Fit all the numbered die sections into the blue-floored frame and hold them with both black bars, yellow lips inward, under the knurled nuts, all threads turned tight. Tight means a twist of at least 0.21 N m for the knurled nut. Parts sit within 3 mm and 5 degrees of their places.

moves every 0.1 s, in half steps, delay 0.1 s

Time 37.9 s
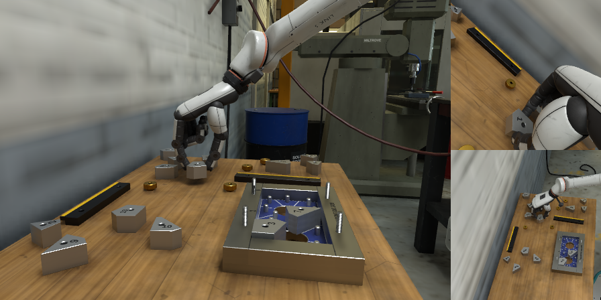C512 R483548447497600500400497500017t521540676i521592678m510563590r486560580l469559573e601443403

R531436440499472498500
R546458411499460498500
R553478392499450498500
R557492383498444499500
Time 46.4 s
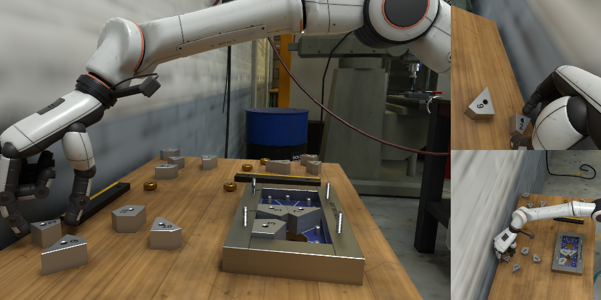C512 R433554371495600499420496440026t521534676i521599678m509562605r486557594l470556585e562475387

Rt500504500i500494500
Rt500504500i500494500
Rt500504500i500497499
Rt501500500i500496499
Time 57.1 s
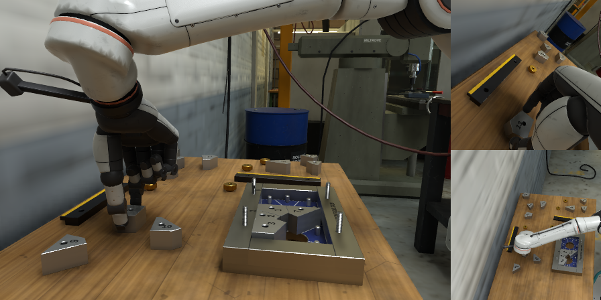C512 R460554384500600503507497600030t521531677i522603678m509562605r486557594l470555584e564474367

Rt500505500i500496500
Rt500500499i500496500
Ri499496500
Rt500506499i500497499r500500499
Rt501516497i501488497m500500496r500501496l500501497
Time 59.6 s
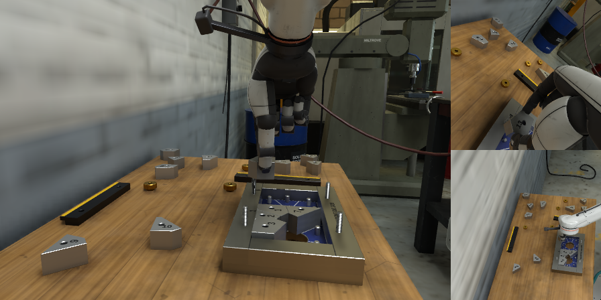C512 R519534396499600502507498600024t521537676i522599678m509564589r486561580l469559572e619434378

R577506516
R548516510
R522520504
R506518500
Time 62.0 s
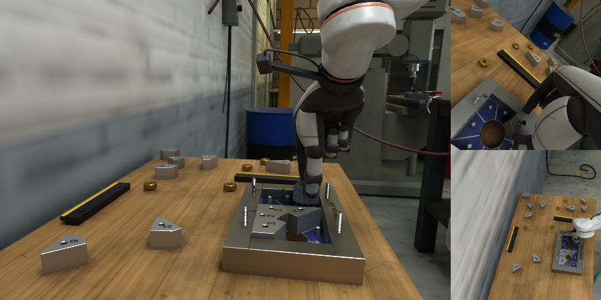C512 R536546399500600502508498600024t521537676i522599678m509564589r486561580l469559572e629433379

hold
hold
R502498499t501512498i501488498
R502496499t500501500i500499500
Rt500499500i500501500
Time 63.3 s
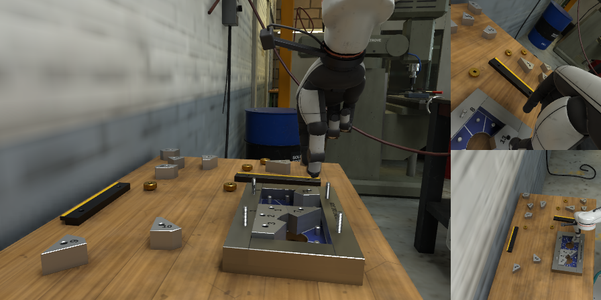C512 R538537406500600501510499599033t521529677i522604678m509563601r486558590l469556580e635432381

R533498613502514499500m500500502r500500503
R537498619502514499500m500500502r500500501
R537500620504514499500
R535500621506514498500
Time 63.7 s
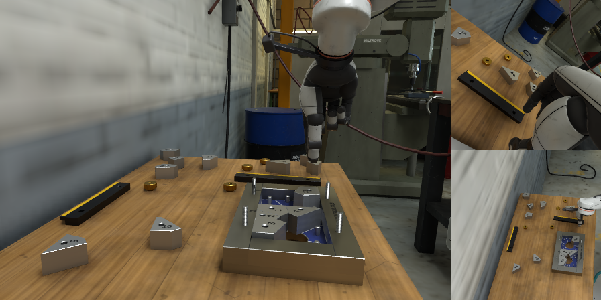C512 R545537431500600500520500598033t521529677i522604678m509562605r486558593l470555584e639432381

R535500621506514500500
R534500615504514501500
R531500606504514499500
R526504586506510498500
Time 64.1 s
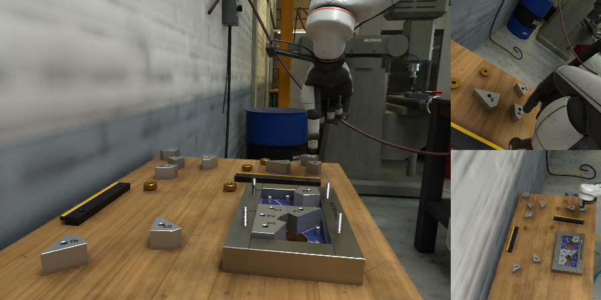C512 R553537456500600500529500596033t521529677i522604678m509562605r486558593l470555584e636432382

R519514563506508498500
R510528535
R504538514
R503536503
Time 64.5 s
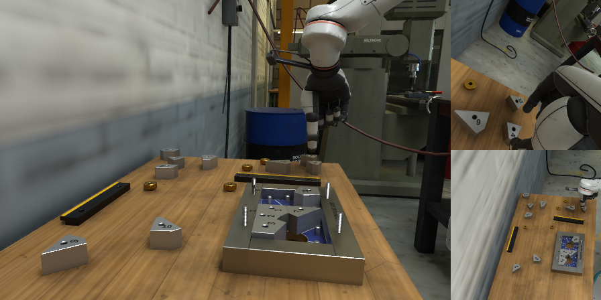C512 R556542468501600501534498594033t521529677i522604678m509562605r486558593l470555584e630433385

R500524500
R499512498
hold
R502500499
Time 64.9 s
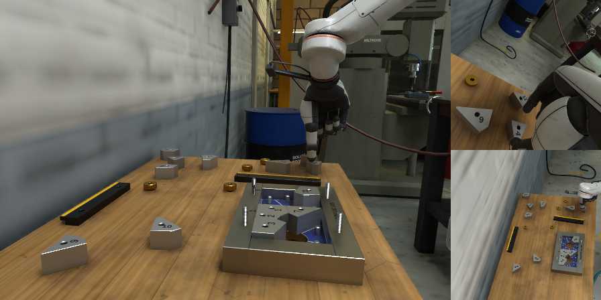C512 R556546469501600503534497594033t521529677i522604678m509562605r486558593l470555584e628433387

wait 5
R500500500
hold
hold
R500498500
R501502498500502500500t500505500i500496500
R503512497500504500500
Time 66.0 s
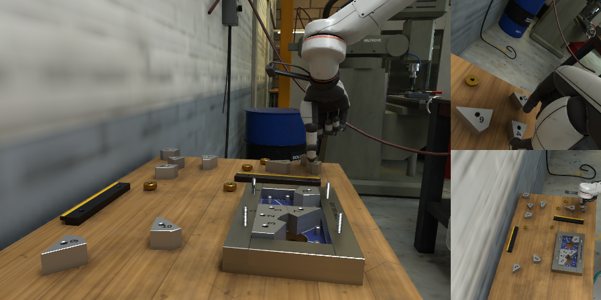C512 R556546469501600503534497594033t521529677i522604678m509562605r486558593l470555584e628433387

R505520496501504502500i500496500
R503524497t500505499i500495499m500500499
R501522498500502500500t500501500i500499500m499500500
R502520499t500504499i500496499m500500499
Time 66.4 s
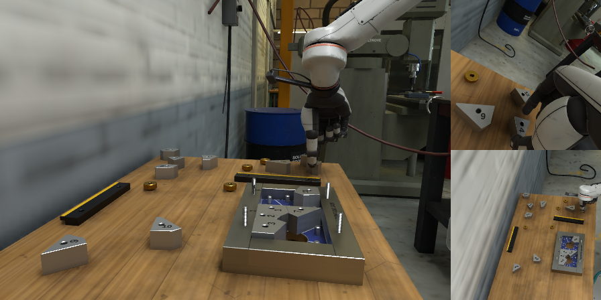C512 R557551468500600503536497593024t521535676i522598677m509562605r486558593l470555584e626433388

R502514499t501509498i501491498m500500496r500500496l500500497
Rt500500501i499500500m500500501r500499500l501500500
Rt500495501i499504501l500500501
Rt499493502
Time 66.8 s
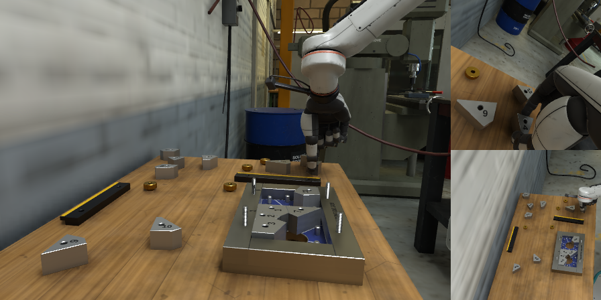C512 R557554468501600503537497593019t522538676i522595677m509562604r486557592l470555583e624434389

Rt500497500
Rt500506500i500497500
hold
Ri500496500
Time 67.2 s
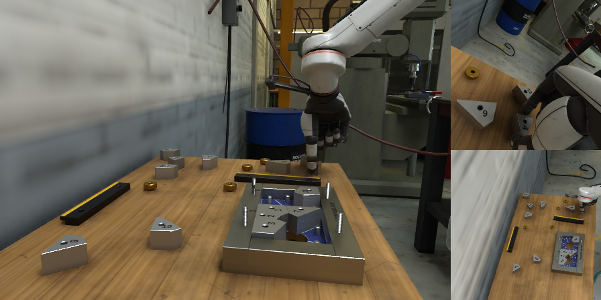C512 R557554468501600503537497593022t521537677i522598678m509562606r486557593l469555585e624434389

Rt500504500i500496500
Rt500504500
Rt500499500i500496500
Ri500496500
Rt500503499i500499499
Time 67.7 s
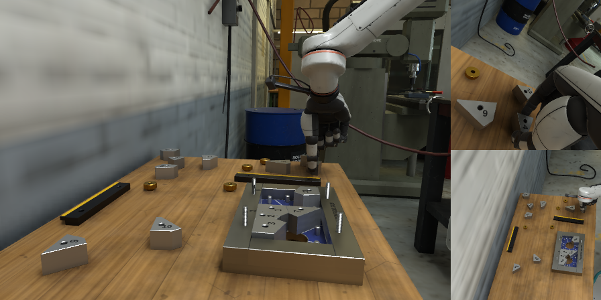C512 R557554468501600503537497593016t521541677i522594678m509562606r486557593l470555585e624434389

Rt500508498i500495498m500500497r500501498l501500498
Rt500509498i500495498m500499495r500500496l501501496
Rr500500496
Ri501494499m500500495r500500496l501501496
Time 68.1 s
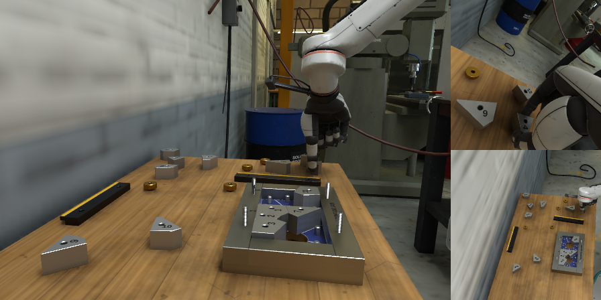C512 R557554468501600503537497593014t521542676i522592677m509562602r486557591l470556582e624434389

Rt501507499m500500495r500500496l501501497
Rr500501496l501501497
Rm500500496r500501496l500501497
Rt501508498i501493498m500500496r500501496l500500497
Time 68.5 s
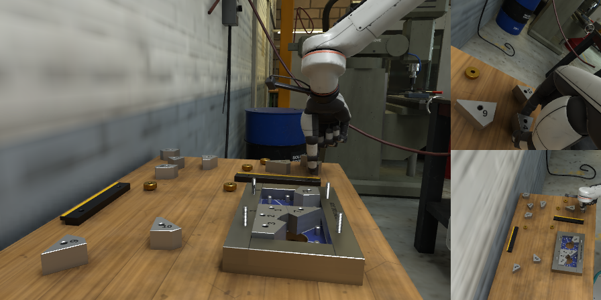C512 R557554468501600503537497593013t521542677i522592678m509561597r486557586l470557578e624434389

R500496500t501509498i501492498m500500496r499501496l500501497
R500494500m500500496r499501497l500501497
R500490500t501510498i501491498m500501497r499501497
R502484499r500502498l500501498
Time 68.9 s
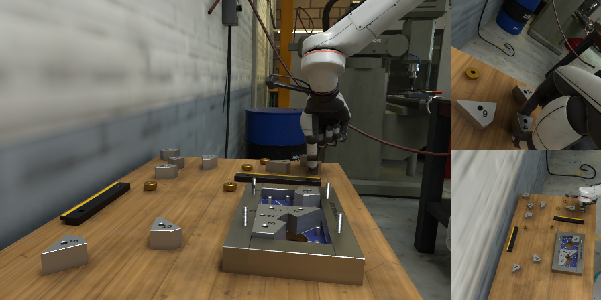C512 R557553468501600503537497593013t521543677i522592677m509562591r486558581l469559574e625433389

R502478499t501512497i501489497m500502498
R501460498500498500500r500502499
R500440494500496500500t501513497i501487497
R495430481500484500500t502515496i502485496
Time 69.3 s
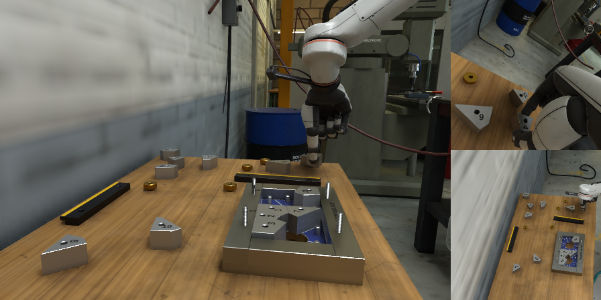C512 R557546468501600503536497593014t521543677i522592677m509564589r486560580l469560572e627433387

R489438459500468500500t501515496
R481454437500450500500i502484496
R476474420500436500500t501515496
R474492412500430500500
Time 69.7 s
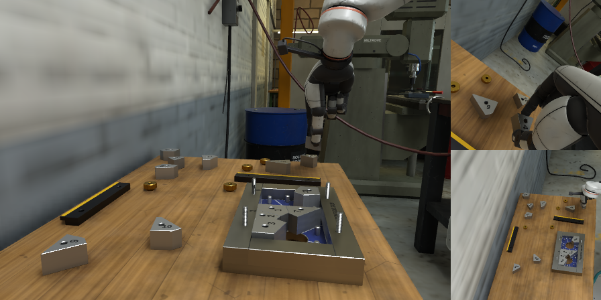C512 R554535460500600503514497599013t521544677i522592678m509564589r486561579l469560572e640432380

R473498408498426501500
R473500408496426501500
R471500408497426503500
R471498410497428503500
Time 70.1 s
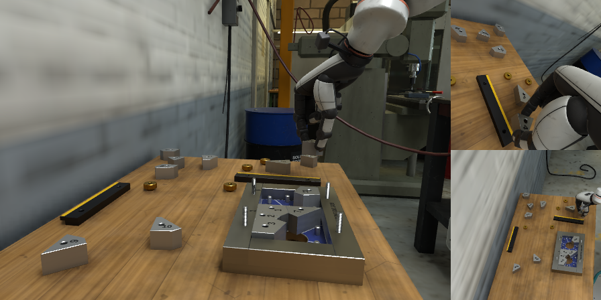C512 R547534437499600503454497589013t521543677i522592678m509564589r486561579l469560572e657435373

R475498416497434503500
R477498423496440501500
R477500430496444501500
R476498436497448503500
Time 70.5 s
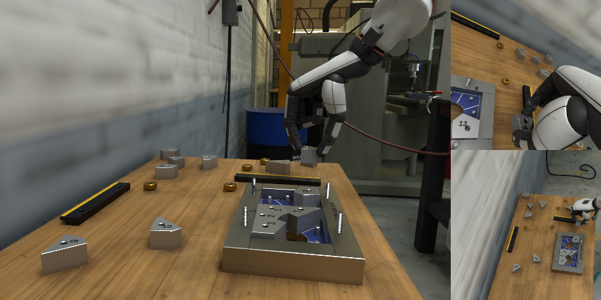C512 R541534419499600503417497556013t521543677i522592678m509564589r486561579l469560572e666437371

R479500437497450503500
R481500437494450502500
R479500437494450502500
R478498435496448501500
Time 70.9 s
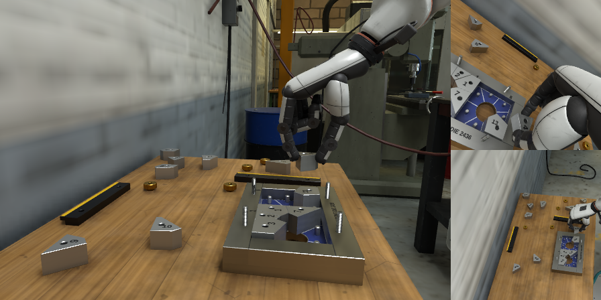C512 R537534405498600502402498521013t521543677i522592678m509564589r486561579l469560572e666437372

R477498432496444501500
R476498428494442500500
R474498422494438500500
R472498414496432501500
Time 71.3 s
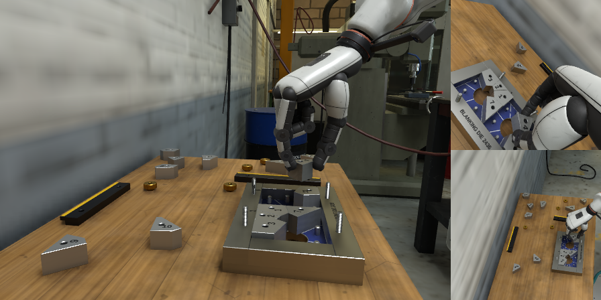C512 R532534390498600501403498478013t521543677i522592678m509564589r486561579l469560572e660435375

R469498409496428501500
R468498407494428500500
R469498411493430498500
R474500420496436499500
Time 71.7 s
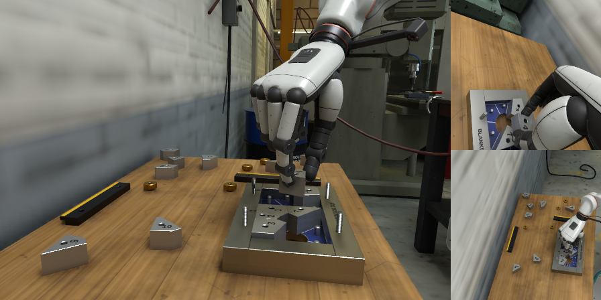C512 R525534370499600500428499431013t521543677i522592678m509564589r486561579l469560572e644432380

R481506437496450499500
R489516459494468500500
R495522483496484499500
R499520496
